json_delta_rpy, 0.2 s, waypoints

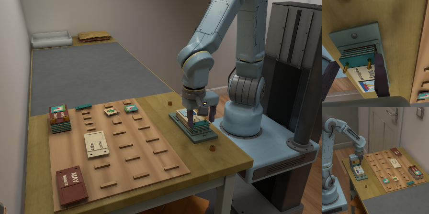R 355 120 829, 1 0 -100, 100 0 1, 65. Camera 714 749 1247, -34 -83 -45, -92 38 -1

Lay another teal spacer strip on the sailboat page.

{"arm": {"position": {"x": 2.2, "y": 0.2, "z": 15.0}, "rotation": {"roll": 0.0, "pitch": -0.1, "yaw": 0.5}}}
